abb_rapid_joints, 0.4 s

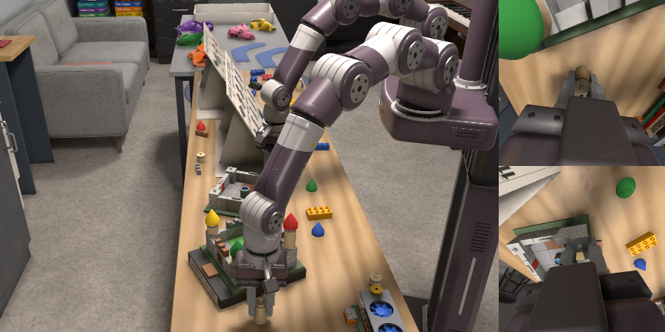R joints -44 59 19 69 -1 34 137, 408 141 81, 0 -1 -100, -100 5 0, 25. L joints 57 68 20 56 0 36 -134, 330 611 39, 0 0 -100, -97 -24 0, 24. Torso joints 805. Base. Camera 154 1337 770, 23 -84 -48, -97 -26 0
T_ROB_R: MoveAbsJ [-43.6,58.9,18.6,68.6,-0.8,34.2,137.2], vmax, fine, tool0;
T_ROB_R: g_MoveTo 25.1;
T_ROB_L: MoveAbsJ [57.4,67.7,19.7,55.9,0.1,36.2,-133.8], vmax, fine, tool0;
T_ROB_L: g_MoveTo 24.5;
Set_torso [805.0];
Set_base [0.0,0.0,0.0];

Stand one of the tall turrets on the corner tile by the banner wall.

T_ROB_R: MoveAbsJ [-43.6,59.5,18.9,68.4,-0.8,33.3,137.0], vmax, fine, tool0;
T_ROB_R: g_MoveTo 0.0;
T_ROB_L: MoveAbsJ [57.4,67.8,19.6,55.8,0.1,36.3,-133.8], vmax, fine, tool0;
T_ROB_L: g_MoveTo 0.1;
